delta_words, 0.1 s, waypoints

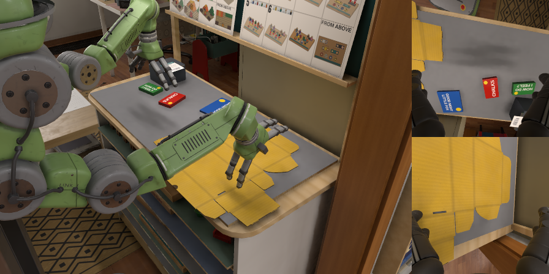R 133 625 828, 29 80 52, 65 -57 51, 126, tips 18 -100 127, 18 101 129, -18 101 129, -18 -101 129. L -199 563 1184, 0 100 0, -69 0 72, 126, tips 18 101 127, 18 -102 129, -18 -102 129, -18 102 129. Base. Camera 718, -1 56 83, 100 2 0

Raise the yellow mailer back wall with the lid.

R left 18 up 13 near 38 tipnear 11 cw 2 tipleft 13t500500500i500500500m500500500r500500500 L near 1 tipaway 0t500500500i500500500m500500500r500500500 B500501500
